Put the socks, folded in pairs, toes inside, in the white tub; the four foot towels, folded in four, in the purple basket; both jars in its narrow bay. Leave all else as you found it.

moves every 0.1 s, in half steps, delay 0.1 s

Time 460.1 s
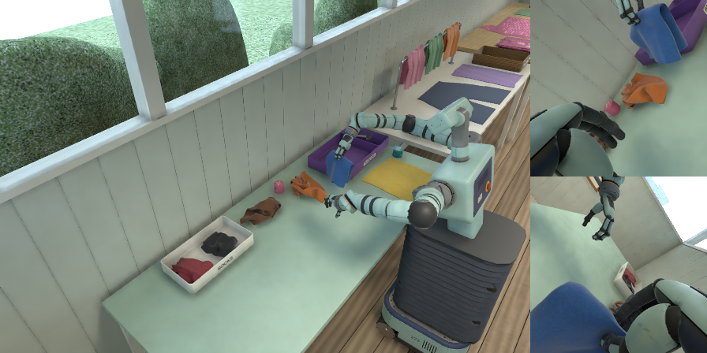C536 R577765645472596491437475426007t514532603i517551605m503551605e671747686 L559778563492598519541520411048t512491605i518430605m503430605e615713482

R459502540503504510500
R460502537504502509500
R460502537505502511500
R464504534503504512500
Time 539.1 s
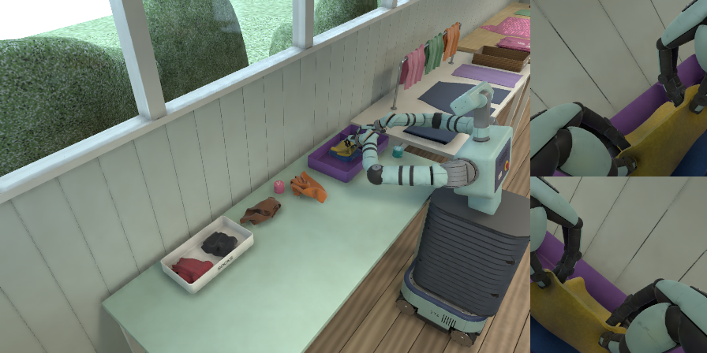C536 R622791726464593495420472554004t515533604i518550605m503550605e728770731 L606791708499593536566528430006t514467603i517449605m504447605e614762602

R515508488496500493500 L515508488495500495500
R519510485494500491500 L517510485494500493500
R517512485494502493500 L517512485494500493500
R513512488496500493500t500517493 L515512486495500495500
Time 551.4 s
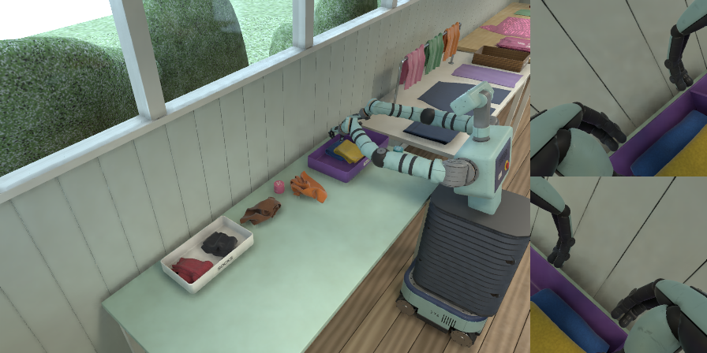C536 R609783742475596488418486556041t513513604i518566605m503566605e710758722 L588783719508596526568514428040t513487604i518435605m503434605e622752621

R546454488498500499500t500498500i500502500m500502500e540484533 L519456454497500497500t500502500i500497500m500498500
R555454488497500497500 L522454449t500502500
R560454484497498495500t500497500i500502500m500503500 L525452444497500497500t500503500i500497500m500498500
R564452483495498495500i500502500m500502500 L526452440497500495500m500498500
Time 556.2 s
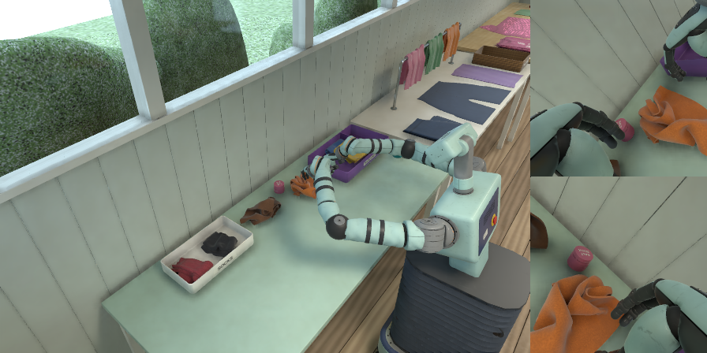C536 R562782639490599496425495566036t513517604i518564605m503566605e658754639 L539768602507599515548509413048t512491604i518430605m503431605e554746505

R482542478505506497500 L498510469495522505500
R485540481505506495500 L501512471498524507500
R485540483505506497500 L500512469498526507500
R487538483505506497500 L502512468498526507500
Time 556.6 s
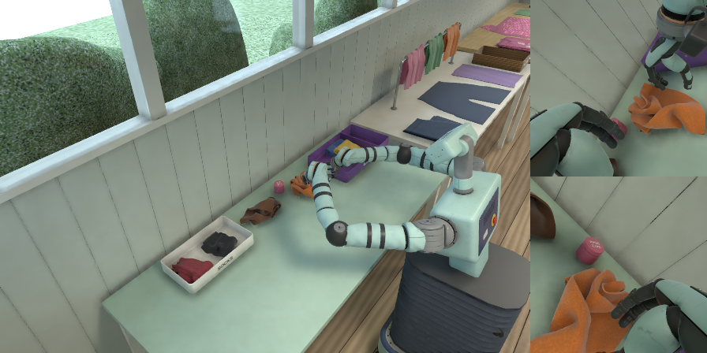C536 R558792635493600500428495569039t513513604i518566605m503565605e652757633 L538771595504599511531509405048t512491604i518430605m503431605e554748499

R490536486503504497500 L503514470498526507500
R491536488503504497500 L503514472499528504500
R494534491 L505516470499530504500
R496530493502502499500 L505514472500528506500
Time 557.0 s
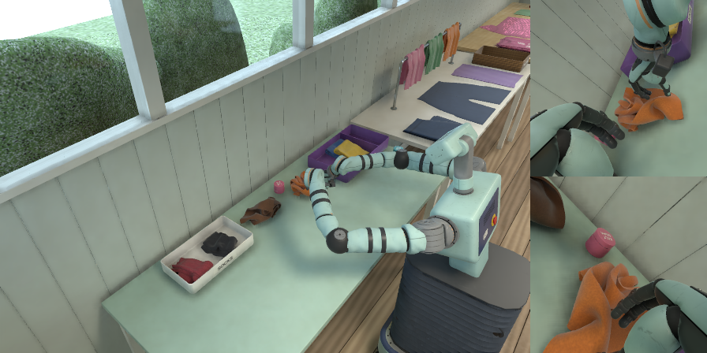C536 R556799632496600503430495571040t513513604i518566605m503565605e648760627 L539774589501600510513509401048t512491604i518430605m503431605e553751493

R498518494 L504508484499516504500
R502506499 L503502495
hold
hold
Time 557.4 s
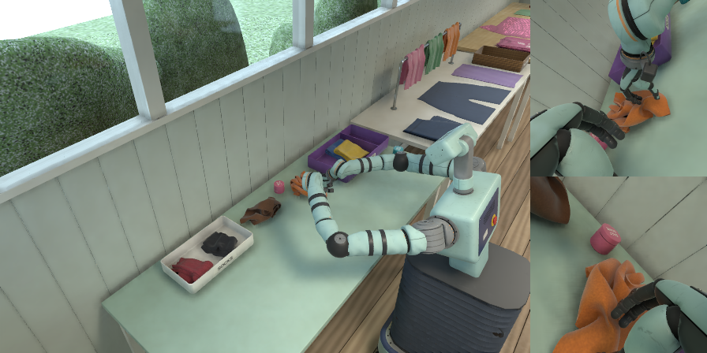C536 R555804631496600504431495572040t513513604i518566605m503565605e647762625 L539776586500600509499509400048t512491604i518430605m503431605e553753490

R503510497
R505522495t500505500i500497500m500499500
R507526494t500502500i500498500m500498500
R507524496t500505500i500497500
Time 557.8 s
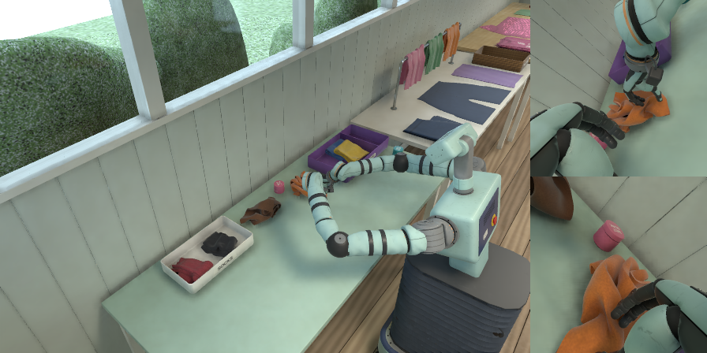C536 R555807631496600504431495572037t513515604i518564605m503565605e647763625 L539776586500600509500509400048t512491604i518430605m503431605e553753490

R503518497t501511498i500493499m500496499
R501514498t500502500i500498500m500499500
R502512499500502500500t500497500i500501500
R502512499t499494501
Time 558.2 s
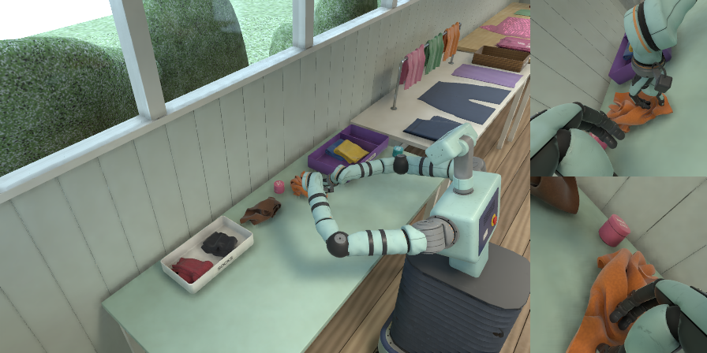C536 R555811630496600504431495572027t513521604i518560605m503562605e647766625 L539776586500600509500509400048t512491604i518430605m503431605e553753490

R502510499
R504510501
hold
R502508499
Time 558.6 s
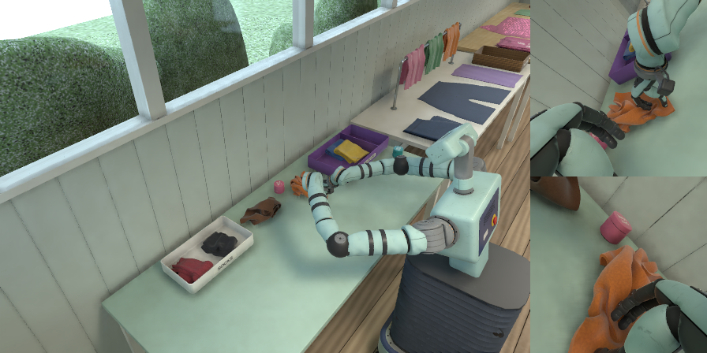C536 R556812630496600504431495573032t513518604i518562605m503562605e647767624 L539775585500600509500509400048t512491604i518430605m503431605e553753490

Rt500497501
Rt500497501i500501501m500501501
Rt500499501i500499501m500499501
Rt500505500i500497500m500498500
R502508501t501513497i500492498m500495498
Rt501514497i500491498m500495498
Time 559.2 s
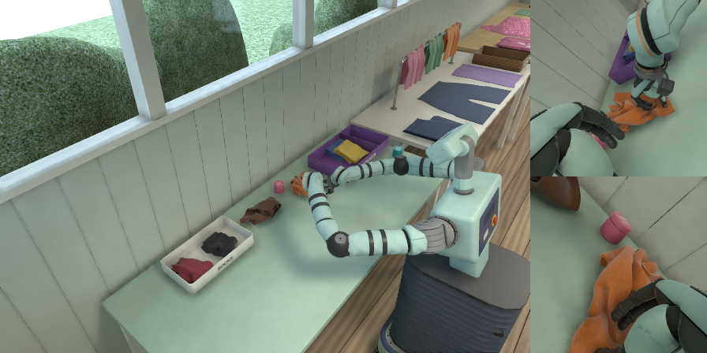C536 R555812630496600504431495573031t513518605i518562606m503562606e647767624 L539775586500600509500509400048t512491604i518430605m503431605e553753490

Rt501512497m500495499
Rt501508498i500494499
Rt500503500i500497500
Rt500499501i500499500
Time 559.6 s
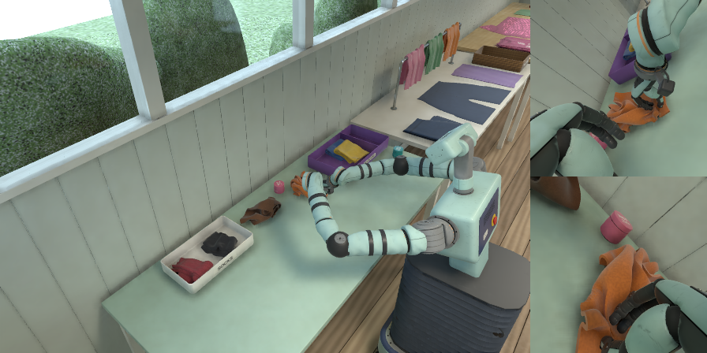C536 R555813630496600504431495573013t513530602i518555604m503557604e647767624 L539776586500600509500509400048t512491604i518430605m503431605e553753490

Rt500501500i500497500m500498500
Rt500499500i500498500
Rt500504499i500495499m500497500
Rt501509497i499493498m500496499
Rt501510497i499492498m500496499
Rt501510497i499492498m500496499
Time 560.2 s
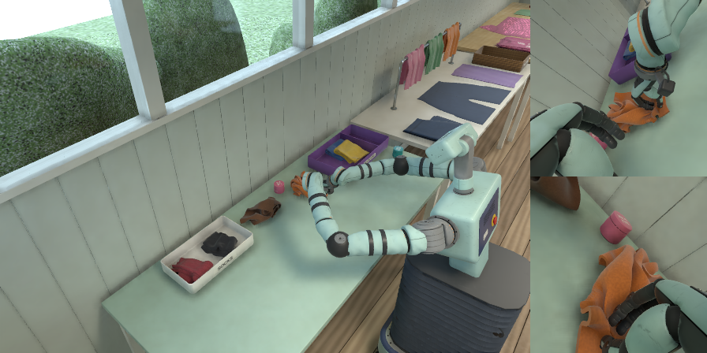C536 R555813630496600504431494573010t513531602i518553604m503554604e647767624 L539775586500600509500509400048t512491604i518430605m503431605e553753490

Rt501509497i500492498
Rt501509497m500496499
Rt501510497i500492498
Rm500496499
Rt501510496i500491497
Rt501511496m500496499
Ri500490497
hold
R504508499
Rm501496499
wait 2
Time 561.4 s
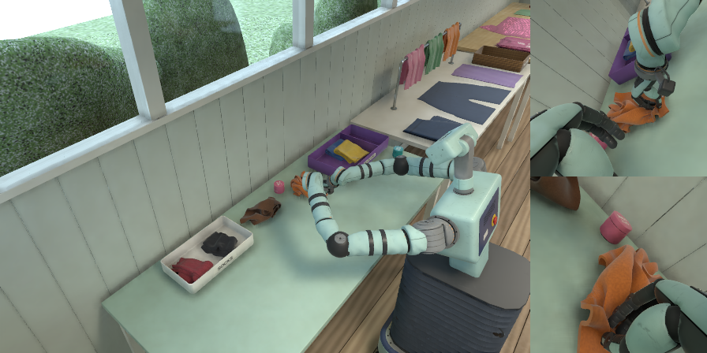C536 R555813630496600504432494573005t514534603i518552605m504551604e647767624 L539775586500600509500509400048t512491604i518430605m503431605e553753490

Ri499490497
R504502499t500512495
R505490497e502490506
R507482496e502486508 L502500499
R509476494i500490497m500496499
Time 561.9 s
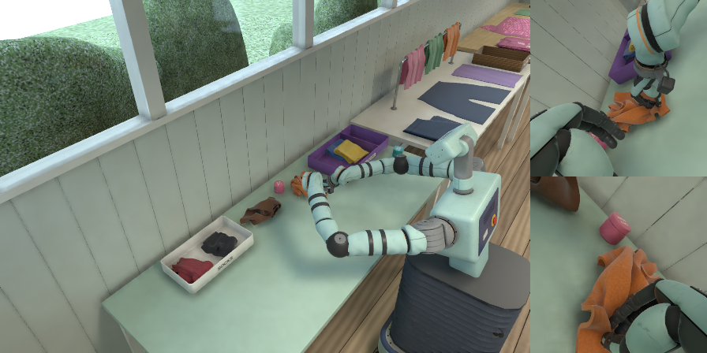C536 R556811630496600504431494573004t514534603i517551605m504550604e647766625 L539776586500600509500509400048t512491604i518430605m503431605e553753490

R514474490500496500500
R519476487500492500500m500496498
R524478479500484500500t501512495i500490496m500495498
R533478475500478500500
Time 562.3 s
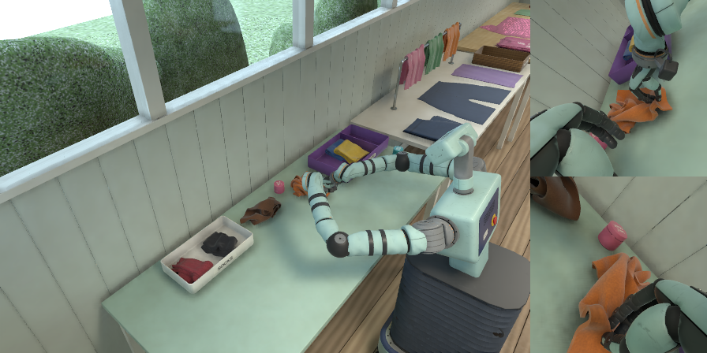C536 R559806627496600504428494569003t514534603i518551605m504549604e650764628 L539776586500600509500509400048t512491604i518430605m503431605e553753490

R529484478498480499500
R515494488498490499500
hold
R500500500
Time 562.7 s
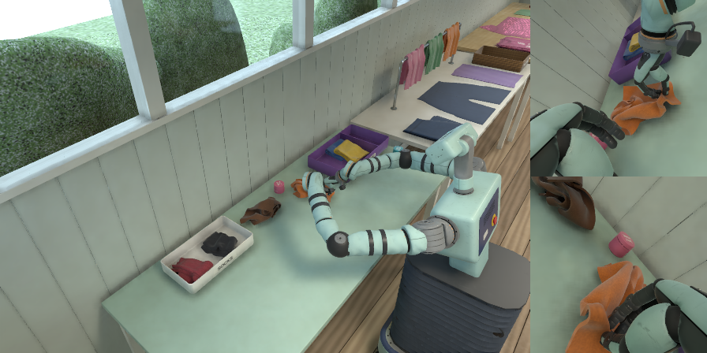C536 R563803624496600503421495561003t515534603i518550605m504549604e654764633 L539775586500600509500509400048t512491604i518430605m503431605e553753490

Rt500513495
hold
hold
R517500485500488500500i499490496 L502500499500504500500
R530500472500476500500 L502500499500506500500
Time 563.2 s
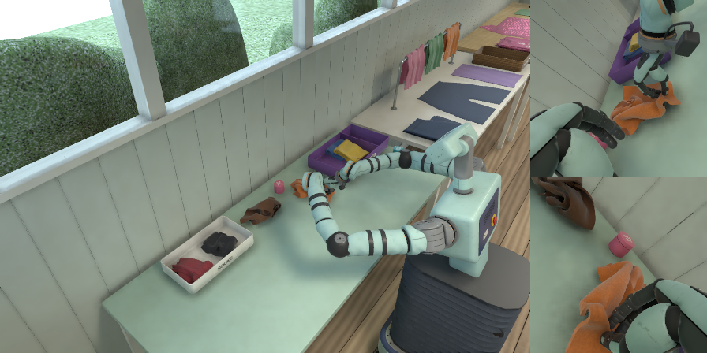C536 R563803624496600503421495561003t515534603i518550605m504549604e654764633 L539776586500600509500509400048t512491604i518430605m503431605e553753490

R533500467500472500500 L504500499500508500500
R534500464500472500500 L502500499500508500500
R534500464500474500500 L502500499500506500500
R532500465500474500500 L502500499500506500500
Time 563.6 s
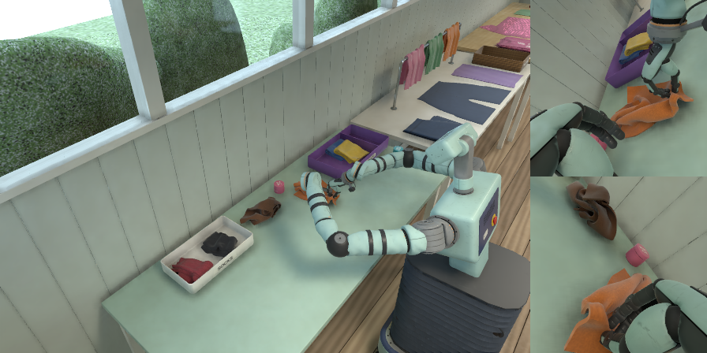C536 R570803617495600503410494544003t515534603i517551605m504548604e660766638 L539776586501600509494509401048t512491604i518430605m503431605e553753491

R532502465499474498500e521498515 L502500499500508500500
R532500463498474499500 L502500499500508500500
R532500463498474501500 L501500498500508500500
R532500463500474500500 L502500499500508500500
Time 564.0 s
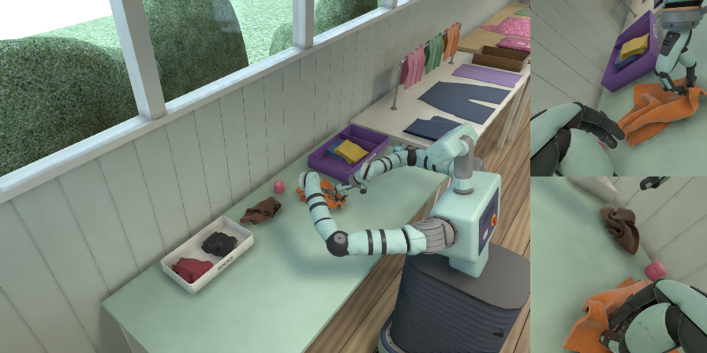C536 R576803609495600502403495526002t516534603i517551605m504548604e665766641 L539776586501600509489509401048t512491604i518430605m503431605e553754492

R534500464499474498500 L502500499501508502500
R534500462499474498500i500489496 L502500499501508502500
R532500463500474500500 L502500499500508500500
R531500461498476501500 L504500501500508500500
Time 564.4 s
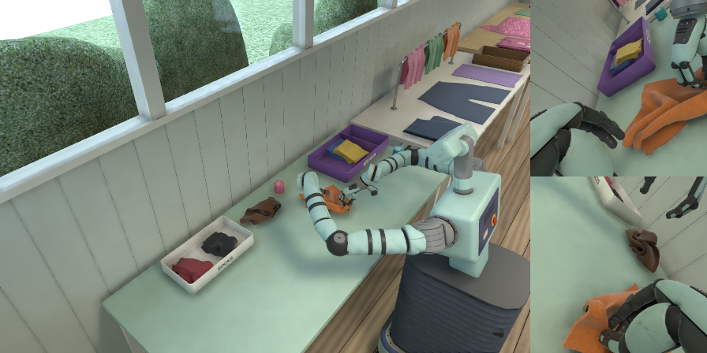C536 R584803600495600501400495506002t517534603i517551605m504548604e669767643 L539776586501600509482509402048t512491604i518430605m503431605e553754493

R531500461498476499500 L504500501500508500500
R532502463499476498500 L505502503500508500500
R531502461500476500500 L505502505500510500500
R533500460500476500500 L507502504500510500500
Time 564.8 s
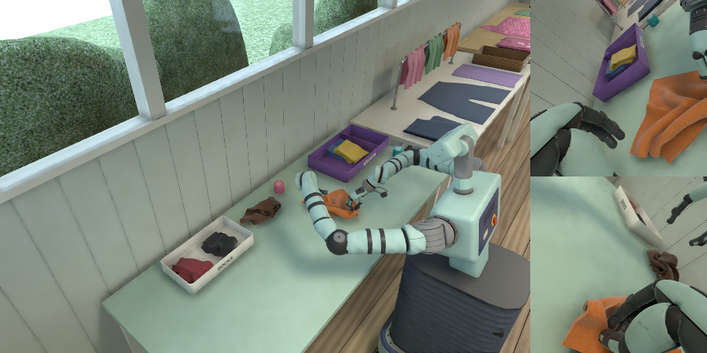C536 R590803592495600499401495487002t517535603i518551605m504548604e671768644 L539776586502600509476509403048t512491604i518430605m503431605e554755495

R533500458500476500500 L508504506500508500500
R533502458500476500500 L508504508500510500500
R531502459499476498500 L508504508500510500500
R531500459498476499500 L510504508501510502500
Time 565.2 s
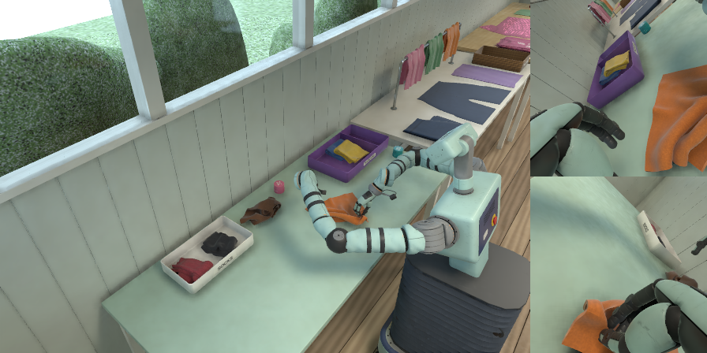C536 R597803583494600499405494469002t517535603i518551605m504547604e672769644 L541777588503600509469509405048t512491604i518430605m503431605e554755498

R532500456498476501500 L510504508500510500500
R532502456500476500500 L511504510500510500500
R531502459500476500500 L511504510500510500500
R529500461500478500500 L511504510500510500500
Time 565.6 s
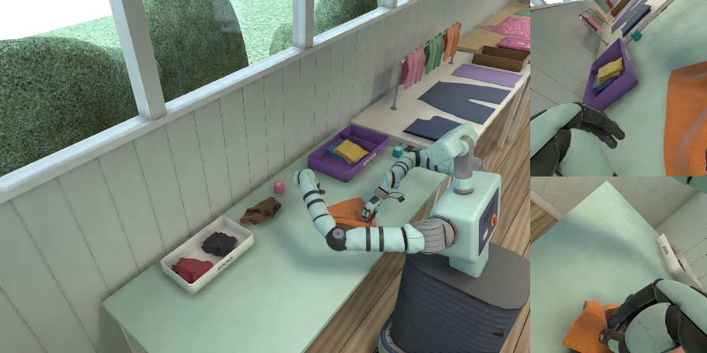C536 R604803573495600498412494452001t517535603i518550605m504547604e671770644 L543778590504600508461509408048t512491604i518430605m503431605e554756501

R518500475499488498500
hold
hold
R502502499
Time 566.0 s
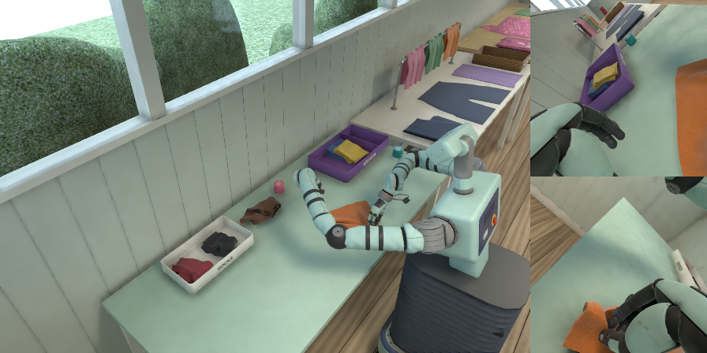C536 R608803568496600497418495444001t517535603i518550605m504547604e670770643 L544778591504600508457509410048t512491604i518430605m503431605e555756503

hold
R502500499
L507500502500502500500t500499500i500501500m500501500
L528502513501510502500
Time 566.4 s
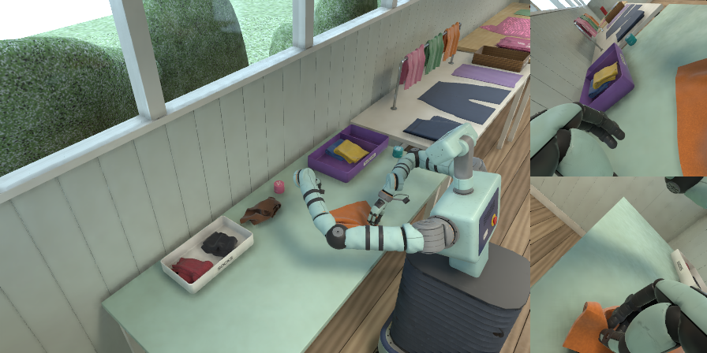C536 R608803568496600497418495444001t517535603i518550605m504547604e670770643 L544778591504600508457509410048t512491604i518430605m503431605e555756503

L552502524499518502500m500500501
L561504529498522501500t500494500i500503500m500501500
L561508529500522500500t500498500i500502500m500502500
L558510526500522500500t500494500i500504500m500503499
